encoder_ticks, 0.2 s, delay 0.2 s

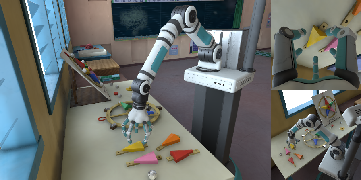R joints 1 46 94 2 30 -55, 675 -2 76, 17 2 -99, 61 79 12, 93, tips 0 -55 147, 52 -17 146, 32 44 147, -32 44 147, -52 -17 146. Torso joints 705. Base. Camera 1126 566 610, -58 -72 -37, -77 64 -5
2057,2572,3118,2076,2392,1427,93,0,-55,147,52,-17,146,32,44,147,-32,44,147,-52,-17,146,705,0,0,2048

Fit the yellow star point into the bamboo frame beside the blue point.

2055,2600,3077,2064,2445,1438,89,0,-51,147,48,-15,147,30,42,147,-30,42,147,-49,-16,147,705,0,0,2048
